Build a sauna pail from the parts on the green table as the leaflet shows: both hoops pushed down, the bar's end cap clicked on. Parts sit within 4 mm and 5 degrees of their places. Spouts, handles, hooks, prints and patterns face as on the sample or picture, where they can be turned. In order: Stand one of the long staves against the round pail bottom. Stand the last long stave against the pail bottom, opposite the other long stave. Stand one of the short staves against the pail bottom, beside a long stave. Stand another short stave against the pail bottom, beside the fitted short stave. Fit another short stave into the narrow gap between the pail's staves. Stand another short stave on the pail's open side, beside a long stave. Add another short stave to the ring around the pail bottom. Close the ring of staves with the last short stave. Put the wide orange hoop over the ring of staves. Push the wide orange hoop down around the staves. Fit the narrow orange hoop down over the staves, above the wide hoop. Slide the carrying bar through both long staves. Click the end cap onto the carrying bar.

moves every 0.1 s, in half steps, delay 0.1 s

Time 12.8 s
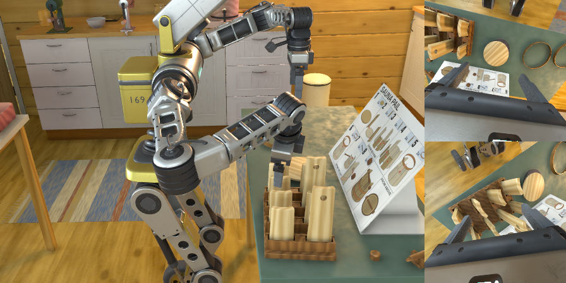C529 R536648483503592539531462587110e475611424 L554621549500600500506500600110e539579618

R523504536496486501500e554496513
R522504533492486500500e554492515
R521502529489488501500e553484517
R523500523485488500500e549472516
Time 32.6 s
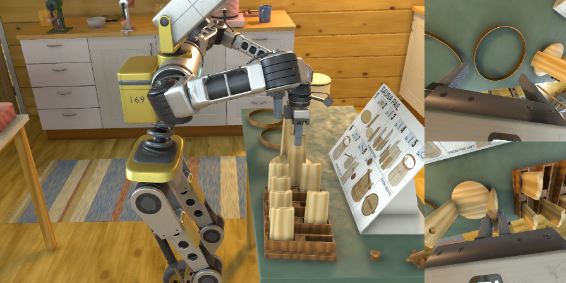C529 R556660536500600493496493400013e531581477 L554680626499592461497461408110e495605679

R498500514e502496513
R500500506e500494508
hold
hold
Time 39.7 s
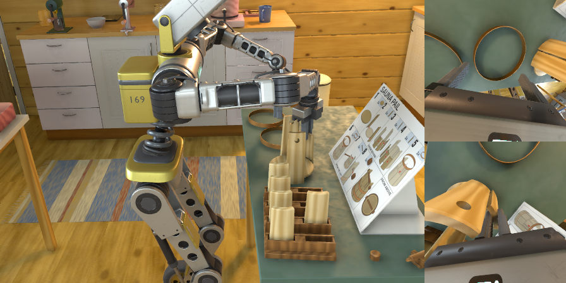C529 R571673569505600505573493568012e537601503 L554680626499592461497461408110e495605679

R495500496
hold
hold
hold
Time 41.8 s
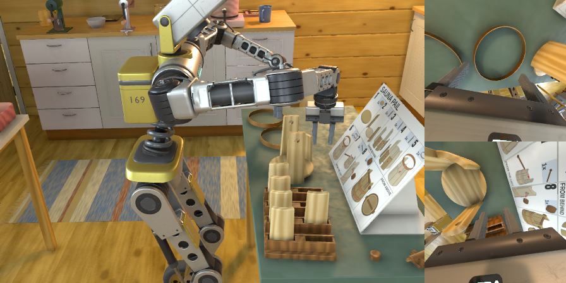C529 R576661536503600500598497478036e534591478 L554680626499592461497461408110e494605679

R450498434498584501500
R432498447496584501500
R414498459496584499500e465468448
R406498467496582499500e465466457
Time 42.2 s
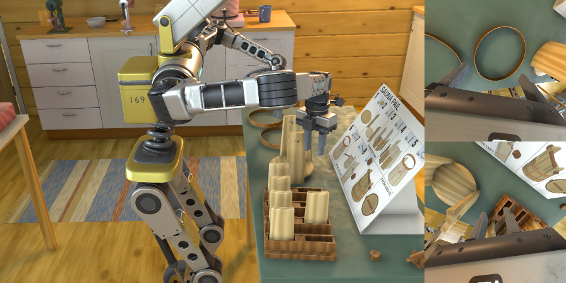C529 R564660521501600497561497421036e527587465 L554680626499592461497461408110e494605679

R404498472496582499500 L500500500
R413498477496580499500
R428500482496572499500
R448502485498554499500
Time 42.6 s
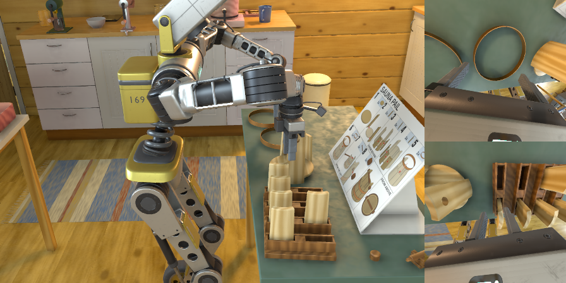C529 R544660515501600494508494400036e520581456 L554680626499592461497461408110e495605679

R468502487
R486502490
R495502495499500502500
hold
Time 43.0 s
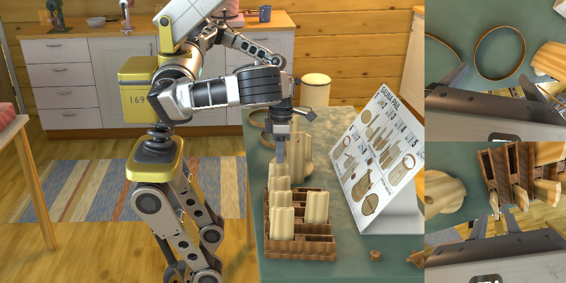C529 R538660513500600494490494401036e517580452 L554680626499592461497461408110e495605679

hold
hold
R500508500
R501516498
R501528498
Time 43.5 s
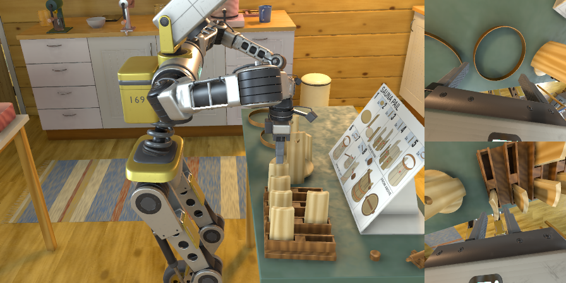C529 R538660513499600493490493401036e517580452 L554680626499592461497461408110e495605679

R499536498
R499532498
R499522498
R500510500
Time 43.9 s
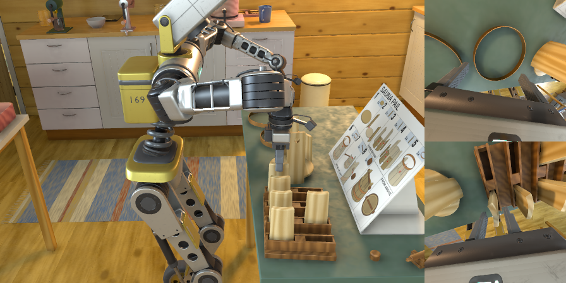C529 R538667512499600493490493401036e519583453 L554680626499592461497461408110e495605679

R500504500500502500464
Re501492504
hold
hold
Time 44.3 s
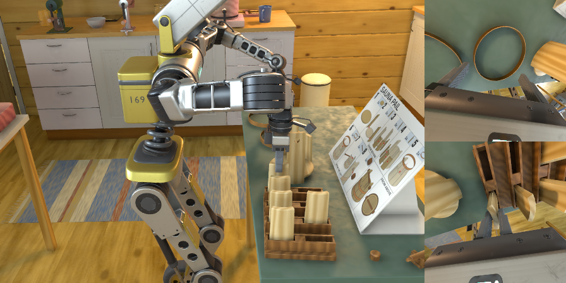C529 R538669512499600493490493401015e519584453 L554680626499592461497461408110e495605679

R500498500
R500488500
R500472500
R500448500
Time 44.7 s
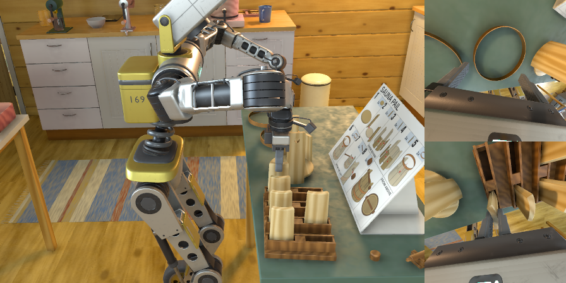C529 R538668512499600493490493401012e519583453 L554680626499592461497461408110e495605679

R504432501500496500500
R524446511500484500500
R548472522500468500500
R566494531502444501500
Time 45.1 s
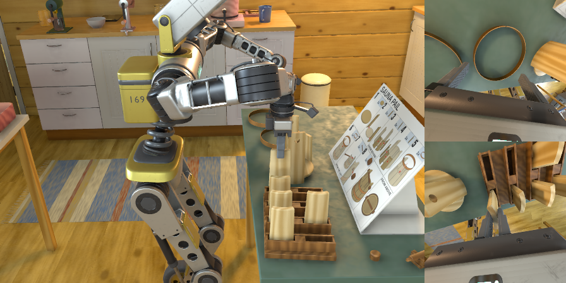C529 R540656513500600494494494400012e516578452 L554680626499592461497461408110e495605679

R577504537502426501500
R583510543502418501500
R586510549502416499500e540522555
R583510559502414499500e538520563
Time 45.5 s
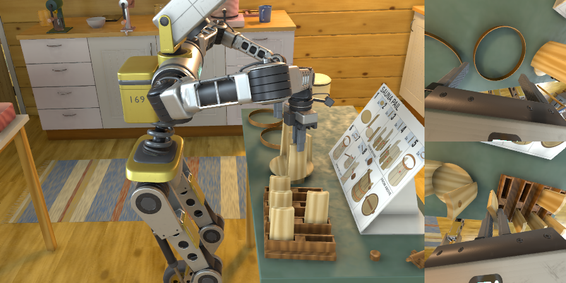C529 R556656520501600495542495409012e524582461 L554680626499592461497461408110e495605679

R577508566502414499500
R568508576501414496500
R560510580499416496500
R547514576499422496500
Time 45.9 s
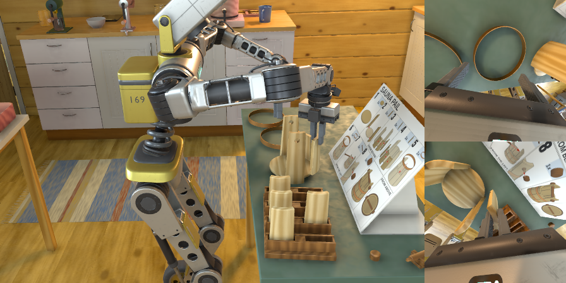C529 R572658534504600498587495450012e532587476 L554680626499592461497461408110e495605679

R535520568501432496500
R517532557501458498500
R503544549501484498500
R491548539
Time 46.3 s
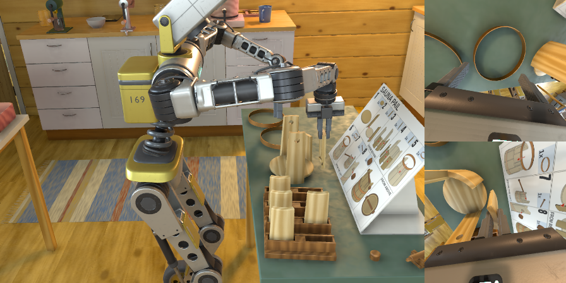C529 R580663548506600500600494495012e536594490 L554680626499592461497461408110e495605679

R485546529
R489536518500500500500
R496522507
R499510502
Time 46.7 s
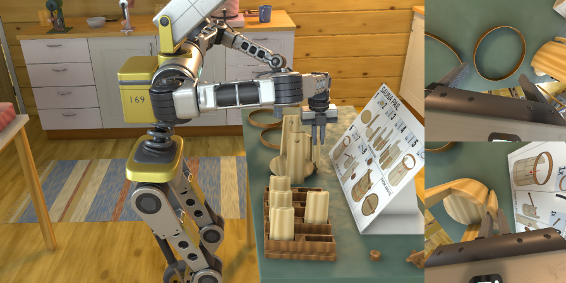C529 R577672555507600500600493496012e537599495 L554680626499592461497461408110e495605679

hold
hold
R492502500500500500500
R485500500498502499500
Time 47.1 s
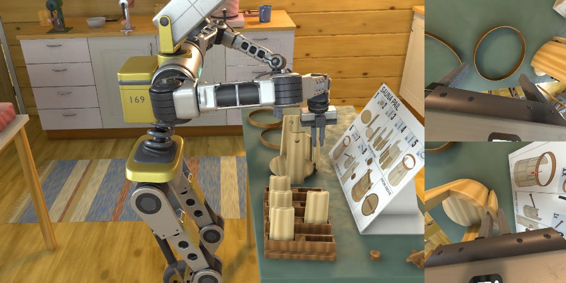C529 R577673555507600500600493496012e537599496 L554680626499592461497461408110e495605679

R484500499
R488500499
R494500498
hold
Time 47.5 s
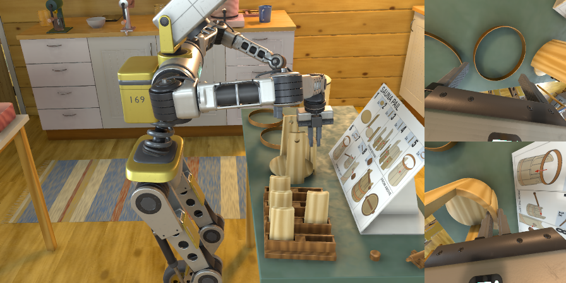C529 R575673555508600499600492495012e537598495 L554680626499592461497461408110e495605679

R498500499
hold
R500500500500500500520
hold
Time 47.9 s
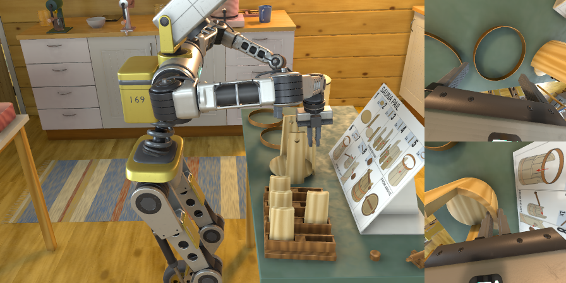C529 R574673555507600499600493495013e537598494 L554680626499592461497461408110e495605679

hold
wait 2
R498490499
R498474499500498500500
R500452492499490502500
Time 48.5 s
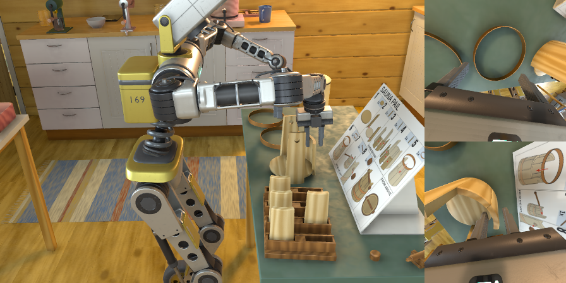C529 R574673555507600499600493495032e537598494 L554680626499592461497461408110e495605679

R502440478498478501504
R507452448495458503500
R510472420495440505500e490484439
R514486402494434507500e485486429
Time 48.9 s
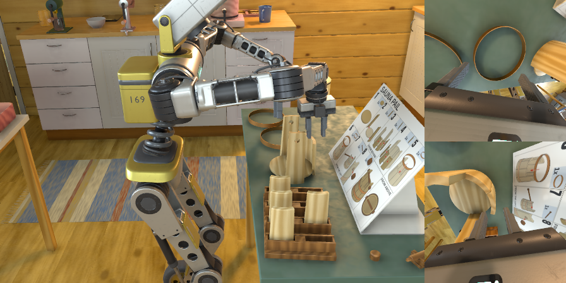C529 R575662550507600498599494512036e536593489 L554680626499592461497461408110e495605679

R509490396494432507500e480492424
R487490401494428507500
R464490409494424507500
R436490426494424507500
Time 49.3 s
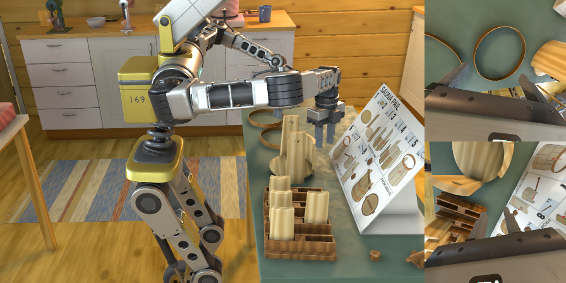C529 R576660531504600497585498553036e532591473 L554680626499592461497461408110e495605679

R417492443496426507500
R405496454496430507500
R404498456496436507500
R409502449496448507500
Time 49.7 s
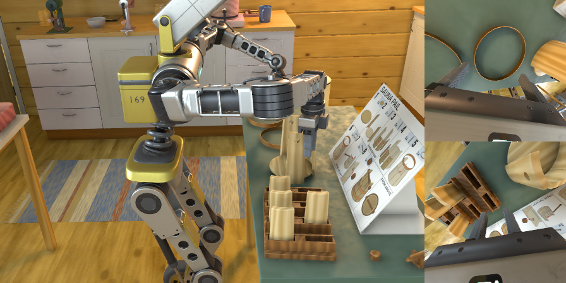C529 R559658515502600495539504592036e523589456 L554680626499592461497461408110e495605679

R418506439498460508500e443500436
R434510431499478504500
R448512433
R467510449499500502500
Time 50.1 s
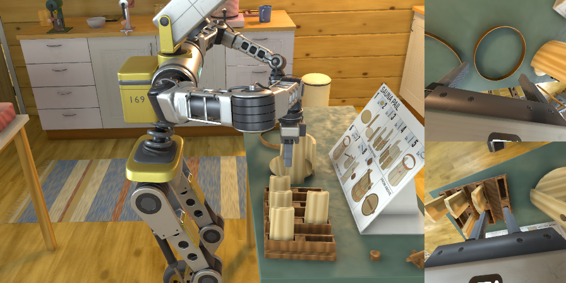C529 R542659503500600493510506599036e511590442 L554680626499592461497461408110e495605679

R483508466
R494504484
hold
R500500500
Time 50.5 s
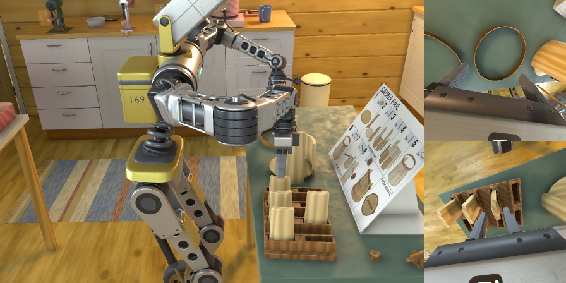C529 R537660495499600493510507599036e503592436 L554680626499592461497461408110e495605679

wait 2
R500506500
R501516498
R501528496
R499536496
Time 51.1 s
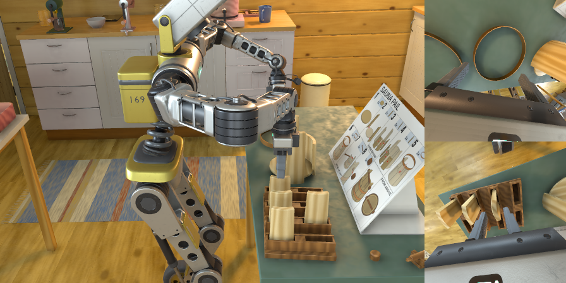C529 R537662495499600493510507599036e503593436 L554680626499592461497461408110e495605679

R499532498
R500522500
R500510500
R500504500500500500464
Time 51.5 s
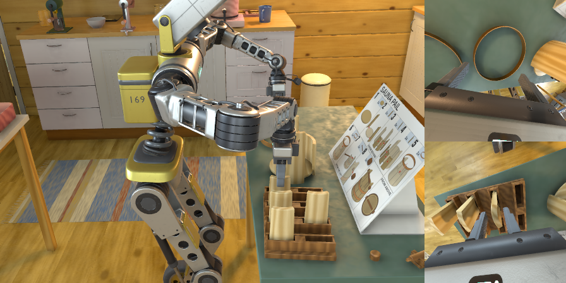C529 R537668494499600493510507599036e504596436 L554680626499592461497461408110e495605679

hold
hold
hold
R500498500
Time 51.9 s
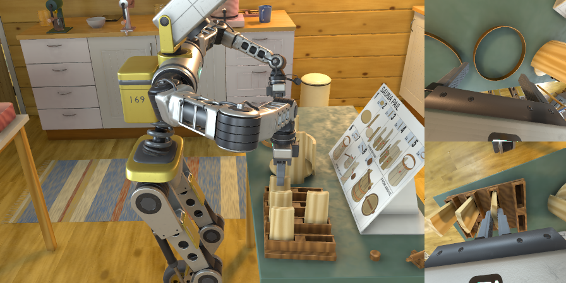C529 R537669494499600493510507599012e504596436 L554680626499592461497461408110e495605679

R500488500
R500472500
R500446500e492474500
R503430505500498500500e493464502
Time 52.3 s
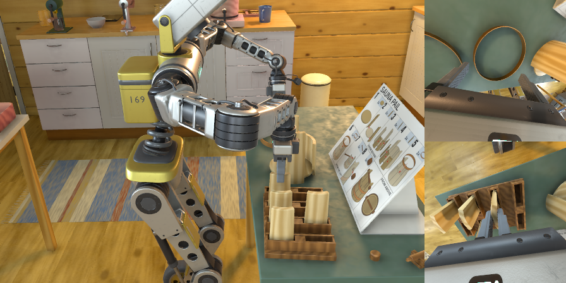C529 R537665494499600493510507599012e504595436 L554680626499592461497461408110e495605679

R521446529500484500500
R542474556500470500500
R558494575500458500500
R564502581500452500500
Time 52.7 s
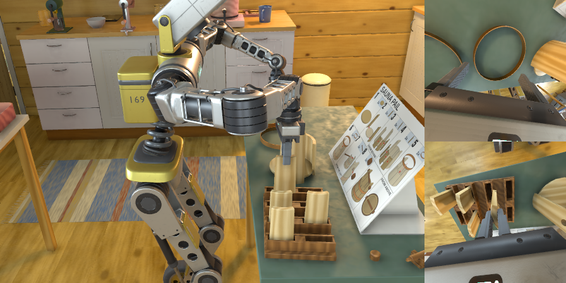C529 R543655502500600493495507600012e508589440 L554680626499592461497461408110e495605679

R569506580502450501500
R573508579502452499500
R574510575501452498500
R575510573501452498500
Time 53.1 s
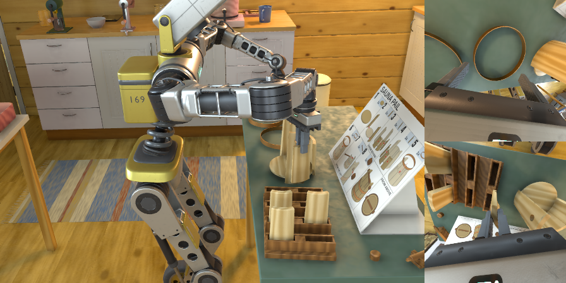C529 R555656517502600494464506593012e523589456 L554680626499592461497461408110e495605679

R568516567501452498500e540510578
R557524562501456498500
R537538554499474498500
R516550544
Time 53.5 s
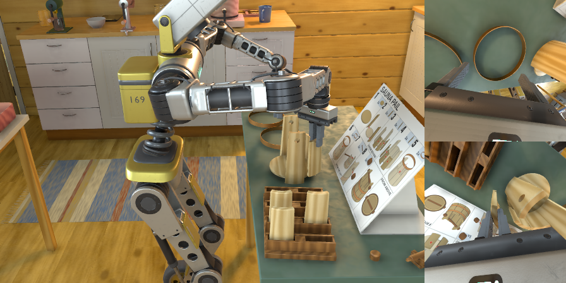C529 R571660533504600495433506574012e532592472 L554680626499592461497461408110e495605679

R501554534
R494550527
R493536517
R495522509
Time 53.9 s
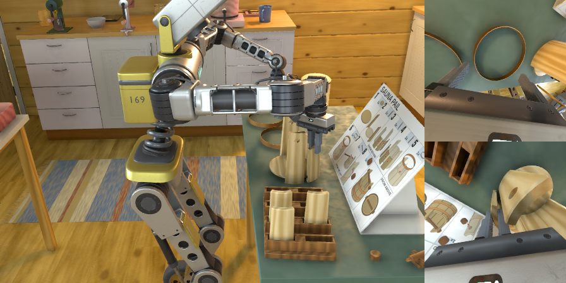C529 R571670539505600494432507573012e535598481 L554680626499592461497461408110e495605679

R499510502
hold
hold
R495502505
R491500510
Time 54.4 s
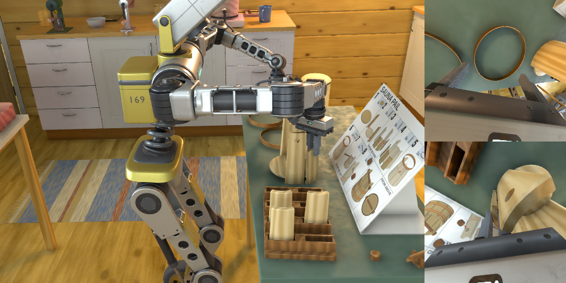C529 R571673541505600495432507573012e536600482 L554680626499592461497461408110e495605679

R488500511
R491500510502498501500
hold
hold
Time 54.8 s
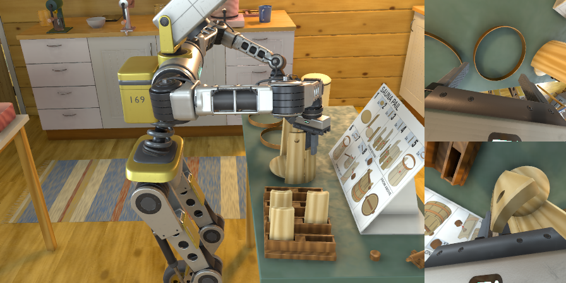C529 R569673543505600495432507573012e536600483 L554680626499592461497461408110e495605679

hold
R500500500500500500520
hold
hold
hold
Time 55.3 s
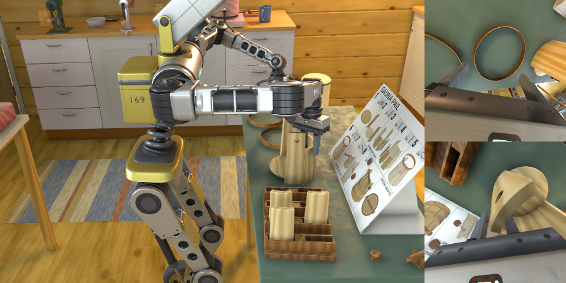C529 R568673543505600495432507573032e536600483 L554680626499592461497461408110e495605679

R500494500
R500482500
R498460501500508500500
R498436501500520500500
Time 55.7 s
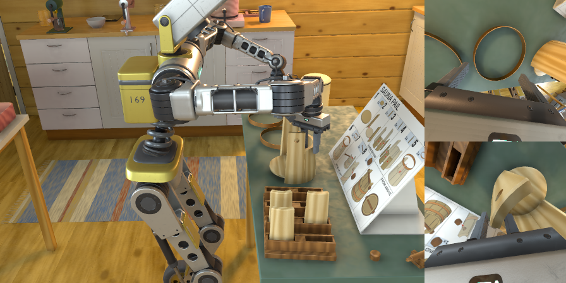C529 R569671543505600495432507573032e536599482 L554680626499592461497461408110e495605679

R498414501500534500500
R497400497500550500500
R485404485502558501504
R471418465501562502500e477444464
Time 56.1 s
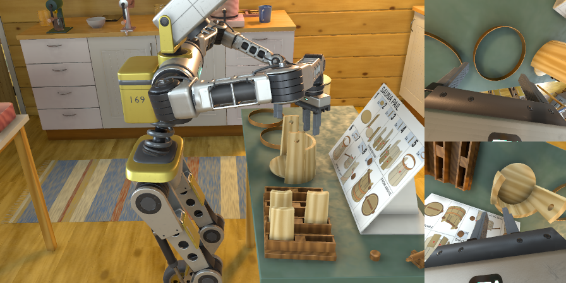C529 R568652543504600494456507590033e534590482 L554680626499592461497461408110e495605679

R461448441499562502500e472458444
R460486420498560501500
R462518408498548501500
R463530404500532500500
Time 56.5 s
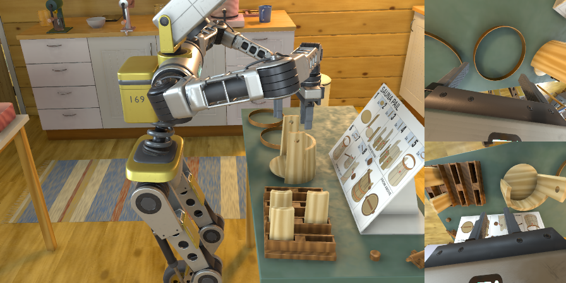C529 R561643532501600493494507600036e529582470 L554680626499592461497461408110e495605679

R460530405500518500500
R458530407
R456530408e440518420
R456530408e432516424
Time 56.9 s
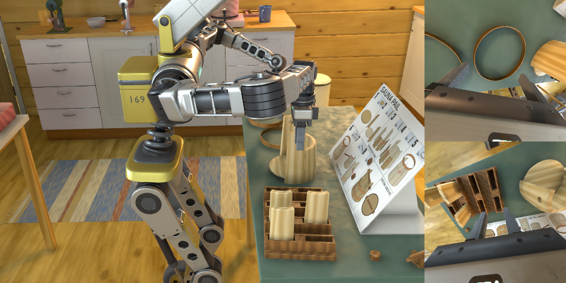C529 R551650509500600493510507599036e519586452 L554680626499592461497461408110e495605679

R456528408e427520429
R456528408
R457528411
R461526418
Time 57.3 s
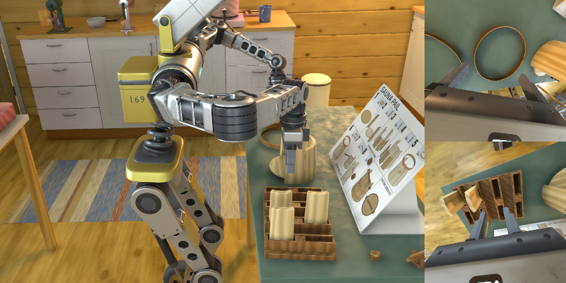C529 R542655492500600493510507599036e503590436 L554680626499592461497461408110e495605679

R469520435
R479514457
R488508476
hold
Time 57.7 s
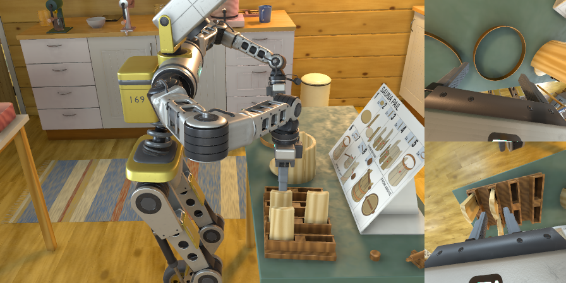C529 R535660477499600493510507599036e488596428 L554680626499592461497461408110e495605679

hold
R500500500
hold
R500504500
R500510500
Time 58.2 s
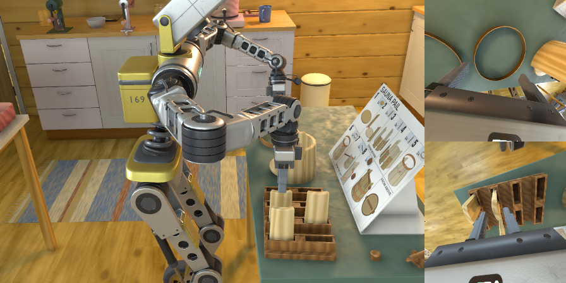C529 R535660477499600493510507599036e487597428 L554680626499592461497461408110e495605679

R501522498
R501534498
R501536498
R501526498
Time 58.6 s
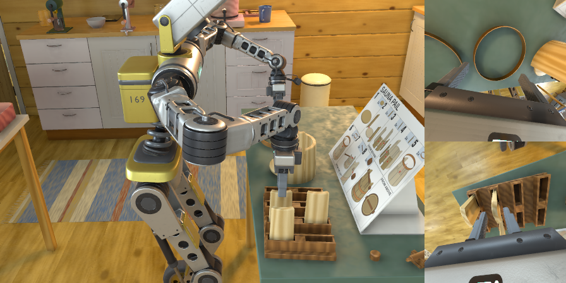C529 R535665476499600493510507599036e487598428 L554680626499592461497461408110e495605679

R501514498
R500506500
R500502500500502500464
hold
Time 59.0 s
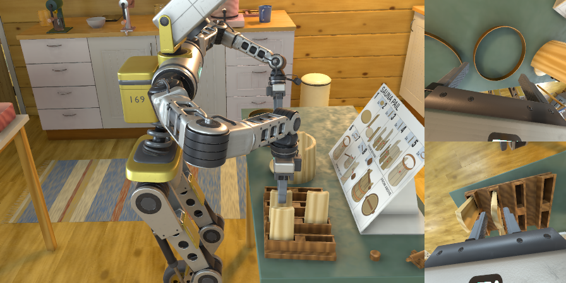C529 R535669476499600493510507599036e488599428 L554680626499592461497461408110e495605679

R500500500500500500500
hold
R500492500
R500480500
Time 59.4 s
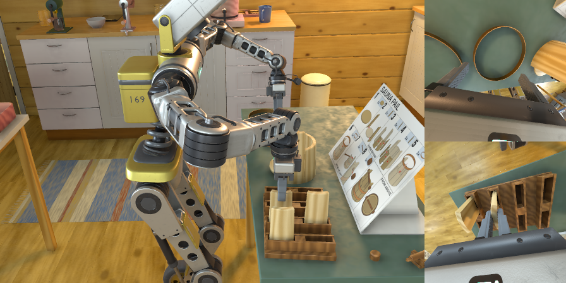C529 R535669476499600493510507599012e488599428 L554680626499592461497461408110e495605679

R500456500e494480500
R500428500e492478500
R501426519500510500500e509476507
R504454551502530499500e538474519
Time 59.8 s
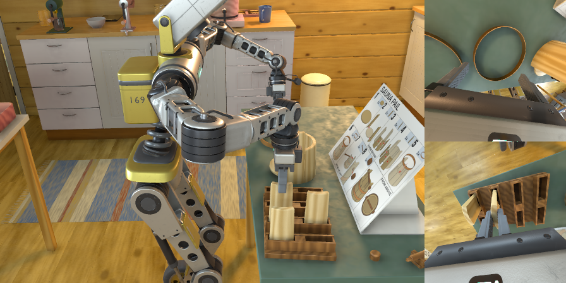C529 R535660476499600493510507599012e487596427 L554680626499592461497461408110e495605679

R508482579502554499500e565470533
R510498596503574497500e577472543
R510504605503584497500e583474553
R508508609505584497500e585480566
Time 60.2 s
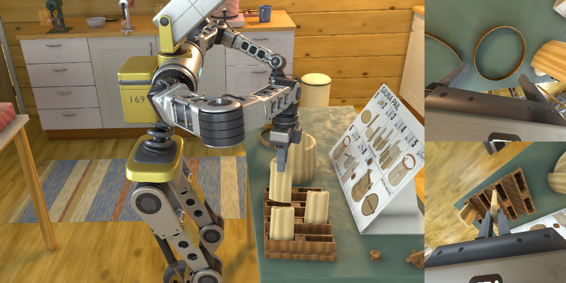C529 R536653488498600494537506593012e498590434 L554680626499592461497461408110e495605679

R507508612504582499500e583480574
R503508613504580499500e577484580
R501508615502578499500e571488585
R497510613502580501500e563488591
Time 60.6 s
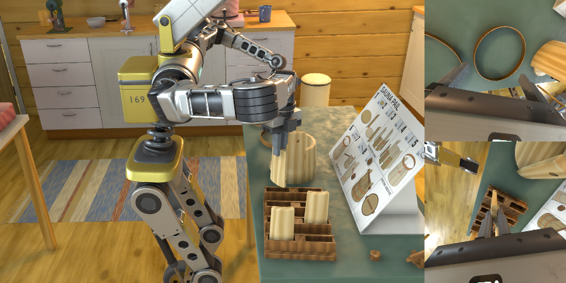C529 R538655514497600498587503549012e516586449 L554680626499592461497461408110e495605679

R494510615502580501500e556488595
R490510614502580501500e547490597
R488510613504580501500e538494598
R487510611503582503500e530496600
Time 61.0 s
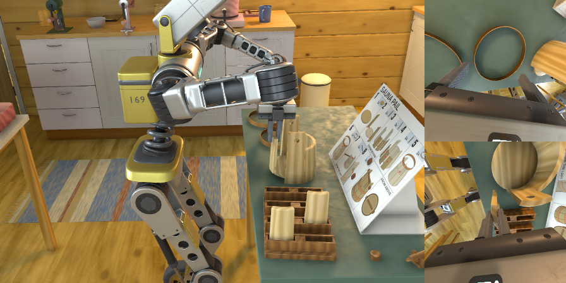C529 R537657539496600500600504494012e529583470 L554680626499592461497461408110e495605679

R489514605501584502500
R494518594501586504500
R503524578501568502500
R513534562502536501500
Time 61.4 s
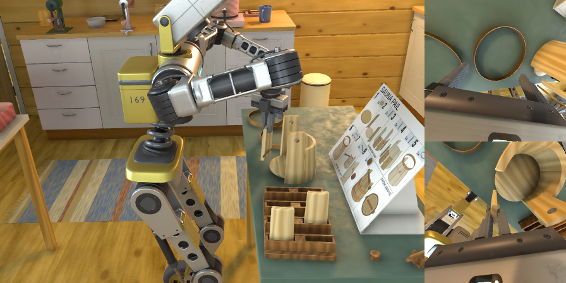C529 R535660561495600504578506438012e534583490 L554680626499592461497461408110e495605679

R527542543
R536548521
R534544506
R521532500
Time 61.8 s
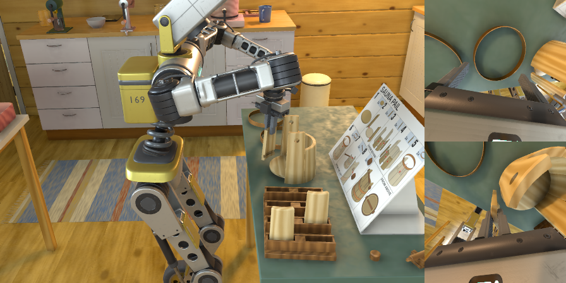C529 R540669571495600505567507427012e536589500 L554680626499592461497461408110e495605679

R508518500
hold
hold
hold
